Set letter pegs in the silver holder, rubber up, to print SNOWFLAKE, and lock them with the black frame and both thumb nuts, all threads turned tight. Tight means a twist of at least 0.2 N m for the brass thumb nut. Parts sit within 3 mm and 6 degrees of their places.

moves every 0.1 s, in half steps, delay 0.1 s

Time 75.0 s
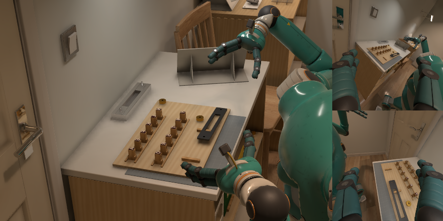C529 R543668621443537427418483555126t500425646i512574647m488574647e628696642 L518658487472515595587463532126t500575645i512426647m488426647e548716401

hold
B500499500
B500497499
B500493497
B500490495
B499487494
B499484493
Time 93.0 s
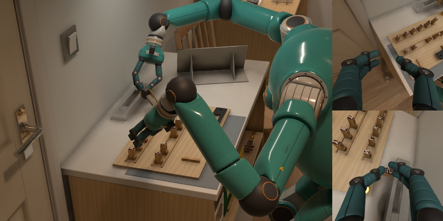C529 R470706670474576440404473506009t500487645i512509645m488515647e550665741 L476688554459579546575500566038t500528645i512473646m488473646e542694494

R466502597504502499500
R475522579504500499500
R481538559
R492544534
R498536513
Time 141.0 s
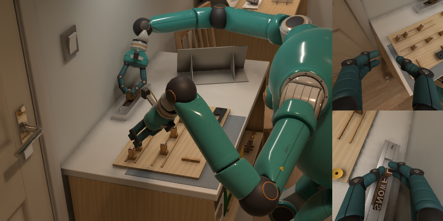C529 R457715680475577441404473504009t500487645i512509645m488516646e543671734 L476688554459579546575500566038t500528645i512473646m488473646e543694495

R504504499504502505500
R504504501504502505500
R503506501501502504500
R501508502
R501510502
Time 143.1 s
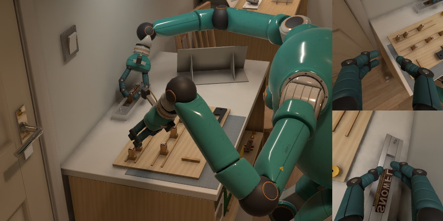C529 R458720681472578444405469505021t500481645i512516646m488521647e545673737 L476688554459579546575500566038t500528645i512473646m488473646e543694495

hold
hold
Ri500501500
R500496500
R500482500
R501466496
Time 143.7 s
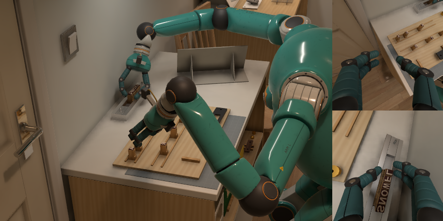C529 R458718681472578444405469505025t500479645i512520646m488520647e545672737 L476688554459579546575500566038t500528645i512473646m488473646e543694495

R502456474
R504456446e487472485
R504472417498498501500e480480477
R505490399496498499500e473492469
R508502394496500499500e470500466
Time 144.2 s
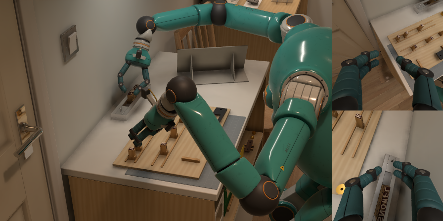C529 R459710664473577442405470505025t500479645i512520646m488520647e541668732 L476688554459579546575500566038t500528645i512473646m488473646e543694495

R506500395496500501500e471498463
R508502394496498499500e466500454
R507498393496498499500e467498450
R507500393496500499500e468498445
R506502395496500499500e472498446
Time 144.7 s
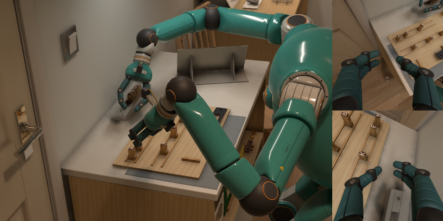C529 R461710634474575439405471505025t500479645i512520646m488520647e532667719 L476688554459579546575500566038t500528645i512473646m488473646e543694495

R506500395494500502500e470498440
R506502395496500501500e473500435
R505498393496500501500e475498430
R508502394496498499500e478500427
R506502401496498499500e483500428
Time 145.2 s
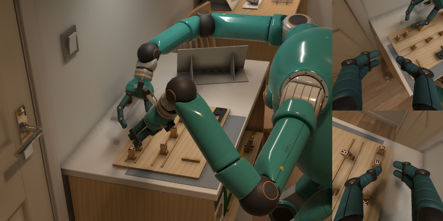C529 R462710608474573436405471506025t500479645i512520646m488520647e526667704 L476688554459579546575500566038t500528645i512473646m488473646e543694495

R505504412496500501500
R504514440
R503522470498500501500
R501516491
hold
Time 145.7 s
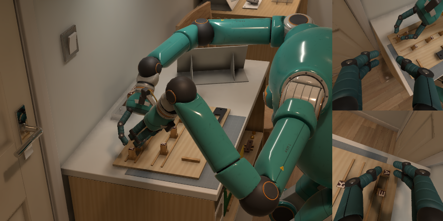C529 R463714591475571434404471506025t500479645i512520646m488520647e523669689 L476688554459579546575500566038t500528645i512473646m488473646e543694495

hold
R500500500
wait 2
R500512500
R499522498500502500500
R499528498
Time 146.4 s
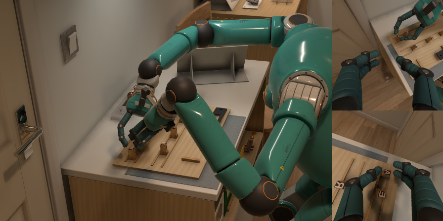C529 R463716591474571434405471507025t500479645i512520646m488520647e523670689 L476688554459579546575500566038t500528645i512473646m488473646e543694495

R499524498
R500514500
R500504500
hold
Rt500503500i500496500m500495500
Rt500510500i500490500
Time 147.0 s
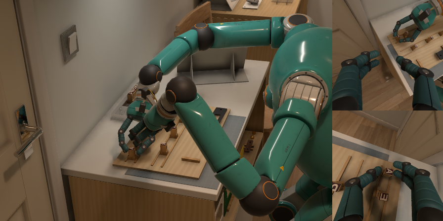C529 R463719591474571434405471507025t500479645i512520646m488520647e523672689 L476688554459579546575500566038t500528645i512473646m488473646e543694495

Ri500496500m500494499
Rt500504500i500495500m500494500
Ri500499500m500498500
Rt500503498i500497499m500496498
Rt500505498i500497499m500495498
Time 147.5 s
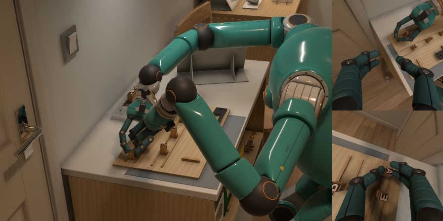C529 R463719591474571434405471507012t500485646i512513646m488516647e523672689 L476688554459579546575500566038t500528645i512473646m488473646e543694495

Rt500506498i500496499
Rm500494498
Rt500504499
hold
hold
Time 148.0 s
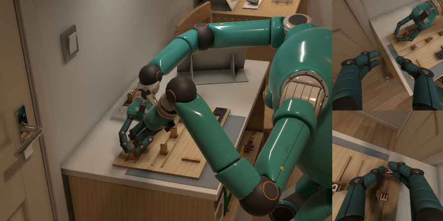C529 R463719591474571434405471507009t500487645i512509645m488516647e523672689 L476688554459579546575500566038t500528645i512473646m488473646e543694495

R500482500
R499462503
R498442520
R496436541502500499500e504460532
R492456572504500499500e512470555
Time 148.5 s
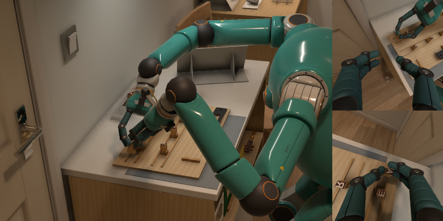C529 R463710593474571435405471507009t500487645i512509645m488516647e523666693 L476688554459579546575500566038t500528645i512473646m488473646e543694495

R491486595e517490572
R491500608503500497500
R490500611
R489500609504500499500
R489500609506500498500
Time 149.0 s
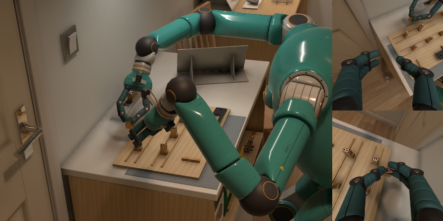C529 R460706621474573437404472506009t500487645i512509645m488516647e529666712 L476688554459579546575500566038t500528645i512473646m488473646e543694495

R489500609
R489500609504498499500e527500550
R489500609504498499500e527496546
R489498609504500499500
R489500609504500499500
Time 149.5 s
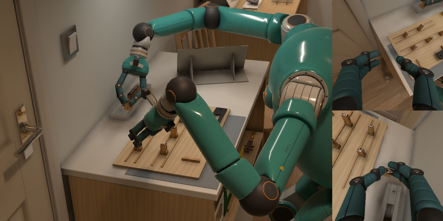C529 R458706648475575439404472505009t500487645i512509645m488516647e535666724 L476688554459579546575500566038t500528645i512473646m488473646e543694495

R490504606504500499500
R492518593504500499500
R494534573
R497538543502500499500e505512509
R501536516
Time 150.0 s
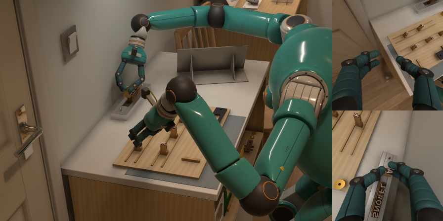C529 R456711676476577441404473504009t500487645i512509645m488516647e541670732 L476688554459579546575500566038t500528645i512473646m488473646e543694495

R501520502
R500508500
hold
hold
hold
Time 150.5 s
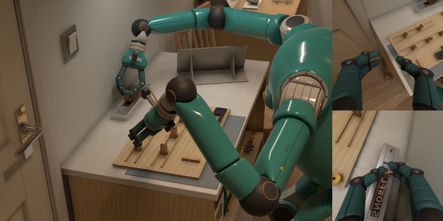C529 R456715676476578442404473504009t500487645i512509645m488516647e541671732 L476688554459579546575500566038t500528645i512473646m488473646e543694495

hold
R503504497503500503500
R504508499504500505500
R503510501
R501510502501500502500
R501510502
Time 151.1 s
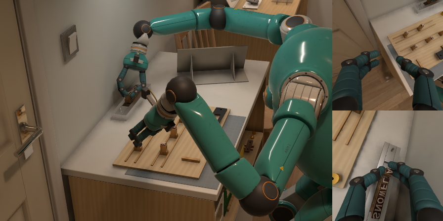C529 R456717676474578443405470503009t500487645i512509645m488516647e542672733 L476688554459579546575500566038t500528645i512473646m488473646e543694495

R501508504
R502508506
R502510506
R501510504
R501506502
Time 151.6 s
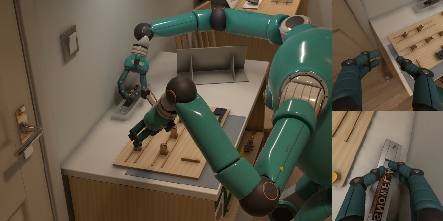C529 R457720677473578443405470503009t500487645i512509645m488516647e543673734 L476688554459579546575500566038t500528645i512473646m488473646e543694495

R500502500
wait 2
Rt500502499m500496499
Rt500499500m500499500
Rt500498500i500502500m500502500
Rt500497500i500503500m500503500
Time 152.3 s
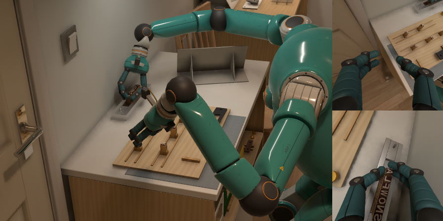C529 R457720677473578443405470503010t500486645i512509645m488516647e543673734 L476688554459579546575500566038t500528645i512473646m488473646e543694495

Rt500496500i500505500m500504500
Rt500494500i500508501m500505500
Ri500508501m500502500
Ri500506501
hold
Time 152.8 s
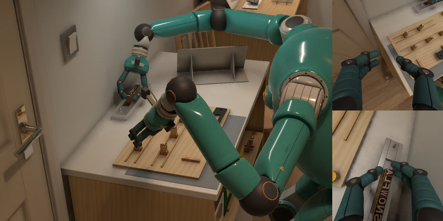C529 R457720677473578443405470503023t500479645i512517646m488521647e543673734 L476688554459579546575500566038t500528645i512473646m488473646e543694495

Ri500502500
hold
Ri500501500
R500492500
R500476500
R506462486
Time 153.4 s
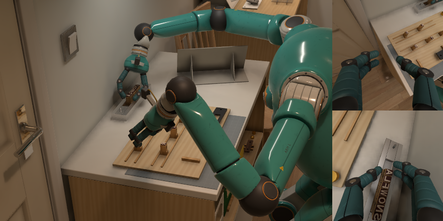C529 R457717677473578443405470503025t500479645i512520646m488521647e543672734 L476688554459579546575500566038t500528645i512473646m488473646e543694495

R514456460498500501500
R525466433496500499500e497478497
R532484412494500500500e494486494
R538498402494498500500e493496492
R539502401493498498500e487500485
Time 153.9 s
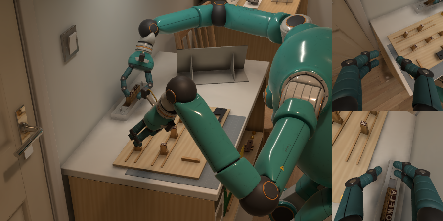C529 R464711658474576440405470504025t500479645i512520646m488521647e542668733 L476688554459579546575500566038t500528645i512473646m488473646e543694495

R538500402491500499500e483498480
R537500400492500501500
R536500402494500500500
R534502411494500500500
R526510431494498500500
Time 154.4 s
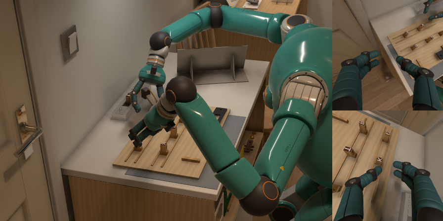C529 R473711632474572435404471506025t500479645i512520646m488521647e537668726 L476688554459579546575500566038t500528645i512473646m488473646e543694495

R514520460
R507520483
R503510495
hold
hold
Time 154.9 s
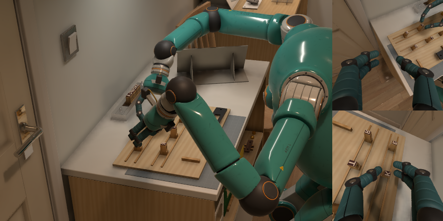C529 R476714626475571434404471506025t500479645i512520646m488521647e535670724 L476688554459579546575500566038t500528645i512473646m488473646e543694495

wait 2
R501510502
R499522503e500504500
R499524503
R500520500
R500514500500502500500
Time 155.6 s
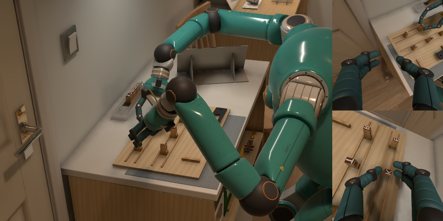C529 R475718626475571434404471506025t500479645i512520646m488521647e535671724 L476688554459579546575500566038t500528645i512473646m488473646e543694495

hold
hold
Rt500504500i500497500m500494499
Rt500510500i500490500
Rt500504500i500496500m500494499
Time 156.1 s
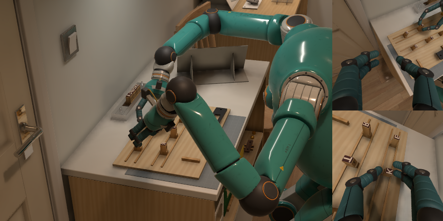C529 R475719626474571434404471507017t500483645i512517646m488517647e535672724 L476688554459579546575500566038t500528645i512473646m488473646e543694495

Rt500505500i500495500m500495500
Rt500501500i500499500m500499500
Rt500505498i500497499m500497499
Rt500505498
Rt500506498i500497499m500495498
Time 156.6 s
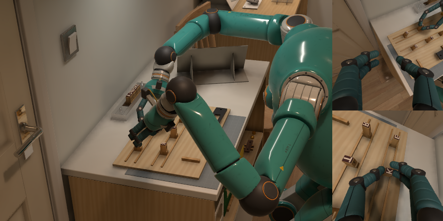C529 R475719626474571434404471507011t500486645i512512646m488516647e535672724 L476688554459579546575500566038t500528645i512473646m488473646e543694495

Rm500494498
Rt500504499
hold
Ri500499500
hold
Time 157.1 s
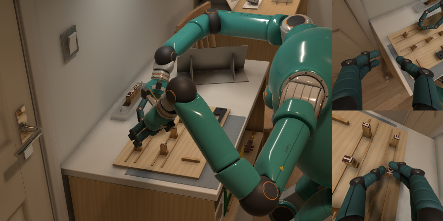C529 R475719626474571434404471507009t500487645i512510645m488516647e535672724 L476688554459579546575500566038t500528645i512473646m488473646e543694495

hold
R500486500
R499468503
R496446508
R490436522
R476454550504500499500
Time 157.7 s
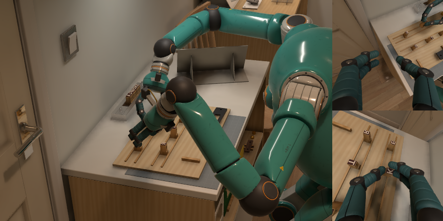C529 R475711627474571434405471507009t500487645i512509645m488516647e536669724 L476688554459579546575500566038t500528645i512473646m488473646e543694495

R463480575506500498500
R459496587506500498500e518498524
R459500589506500498500
R459498589506502498500
R459500589506502498500
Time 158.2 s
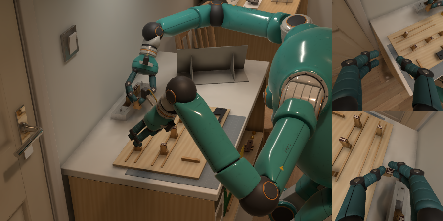C529 R464706651475575438404472506009t500487645i512509645m488516647e540667730 L476688554459579546575500566038t500528645i512473646m488473646e543694495

R457500589506500500500
R460504584506500498500
R470522569506502498500
R480540549e500512500
R492542528
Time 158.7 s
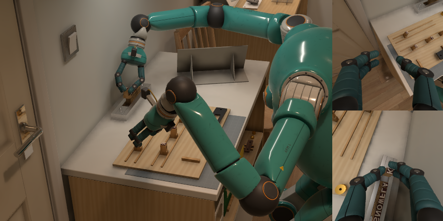C529 R455711672475577442404473505009t500487645i512509645m488516647e540669730 L476688554459579546575500566038t500528645i512473646m488473646e543694495

R499532511
R501518502
hold
hold
Rm500493498
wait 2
R502502499501498502500
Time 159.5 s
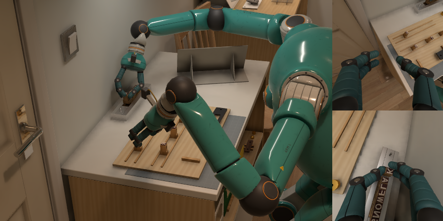C529 R455715673475578442404473505009t500487645i512509645m488516647e540671731 L476688554459579546575500566038t500528645i512473646m488473646e543694495

R504502499502498508500
R504504499505498509500
R503506501504498505500
R501508502
R501510502
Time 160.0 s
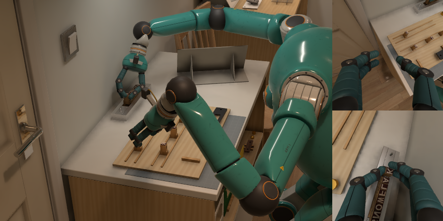C529 R455716673472578444405468503009t500487645i512509645m488516647e541672732 L476688554459579546575500566038t500528645i512473646m488473646e543694495

R501510504
R502510506
R502510506
R501510504
R501508502
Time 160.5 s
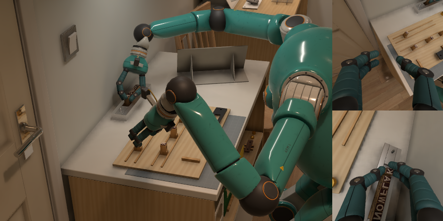C529 R456719674472578443405468503009t500487645i512509645m488516647e542673733 L476688554459579546575500566038t500528645i512473646m488473646e543694495

R500504500
hold
hold
Rt500502500m500496499
Rt500499500m500499500
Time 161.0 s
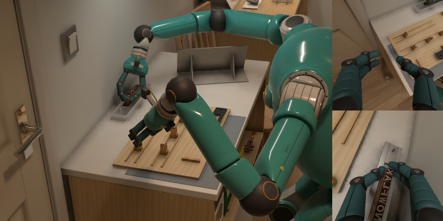C529 R456720674472578443405468503009t500487645i512509645m488516647e542674733 L476688554459579546575500566038t500528645i512473646m488473646e543694495

Rt500498500i500502500m500501500
Rt500497500i500503500m500503500
Rt500496500i500505500m500504500
Rt500494500i500508501m500506500
Rt500495500i500507501m500502500
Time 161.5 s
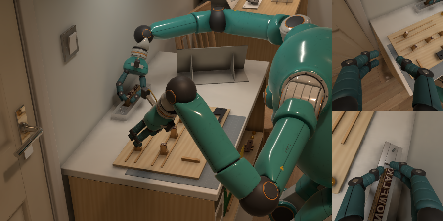C529 R456720674472578444405468503019t500482646i512514646m488521647e542674733 L476688554459579546575500566038t500528645i512473646m488473646e543694495

Ri500506501
Rt500497500m500499499
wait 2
Rt500498500
R500492500
R500478500
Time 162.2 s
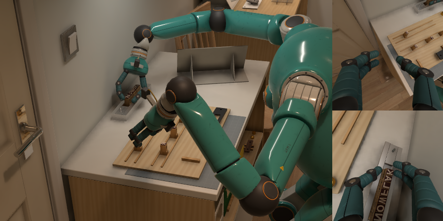C529 R456720674472578443405468503025t500479645i512520646m488521646e542674733 L476688554459579546575500566038t500528645i512473646m488473646e543694495

R502462487
R506452467498500501500t500501500
R508460441496500499500e490476489
R513480416496500499500
R517496402496500499500
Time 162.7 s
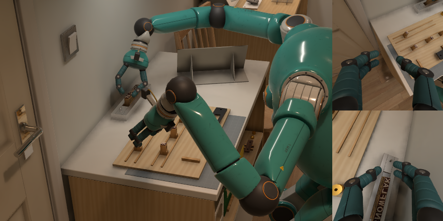C529 R457711667472577442405468503025t500478645i512520646m488521646e541669732 L476688554459579546575500566038t500528645i512473646m488473646e543694495

R516500400496500499500
R517502402496500499500
R517502402494500500500e473494461
R516500400494500500500
R516498400496500499500
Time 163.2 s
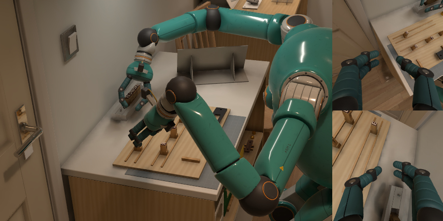C529 R462710637473574439405469505025t500478645i512520646m488521646e533668720 L476688554459579546575500566038t500528645i512473646m488473646e543694495

R517500402496500499500
R517500402494500500500
R515502405494500500500e475496443
R513502412496500499500e480492445
R512508433
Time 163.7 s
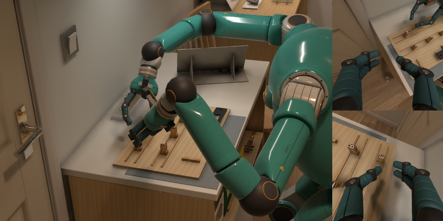C529 R466710610474571435405471506025t500478645i512520646m488521646e526667706 L476688554459579546575500566038t500528645i512473646m488473646e543694495

R507520462498500501500
R501520485498500501500
hold
R500502500
hold
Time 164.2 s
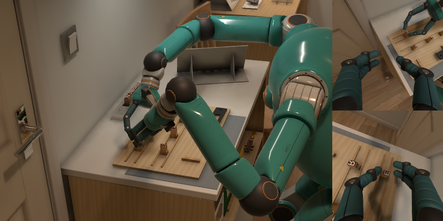C529 R467714602474571434405471506025t500478645i512520646m488521646e525669702 L476688554459579546575500566038t500528645i512473646m488473646e543694495

hold
hold
R501512502
R500524500
R502528499
R500524500
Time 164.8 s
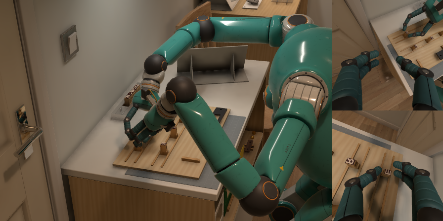C529 R467718603474571434405471506025t500478645i512520646m488521646e525671702 L476688554459579546575500566038t500528645i512473646m488473646e543694495

R500514500
hold
hold
Rt500503500i500496500m500496500
Rt500510500i500495500m500490500
Ri500495500
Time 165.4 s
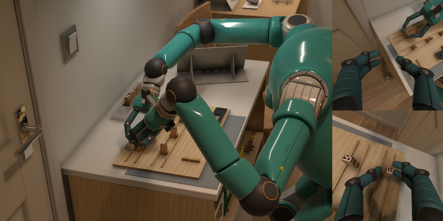C529 R467720603474571434405471506022t500480645i512518647m488519646e525672702 L476688554459579546575500566038t500528645i512473646m488473646e543694495

Rt500504500i500495500m500495500
Rt500498500i500495500m500500499
Rt500502499i500499500m500497499
Rt500507498i500499499m500495498
Ri500499499m500494499
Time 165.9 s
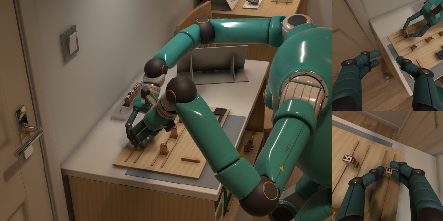C529 R467720603474571434405471506011t500486645i512513646m488515647e525672702 L476688554459579546575500566038t500528645i512473646m488473646e543694495

Rm500494498
Rm500493498
hold
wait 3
R500484500
R501464502
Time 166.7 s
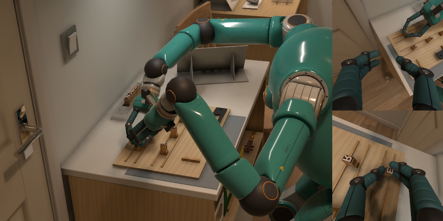C529 R467719603474571434405471506010t500487645i512512646m488516647e525672702 L476688554459579546575500566038t500528645i512473646m488473646e543694495

R496442514e504464511
R492436532
R487456563
R483484590
R479498604
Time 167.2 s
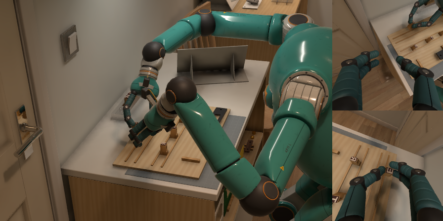C529 R465707613474571434405470506010t500487645i512512646m488516647e528667711 L476688554459579546575500566038t500528645i512473646m488473646e543694495

R477500604
R479500604e528508554
R478500602498500501500e529506550
R479502604
R479500604
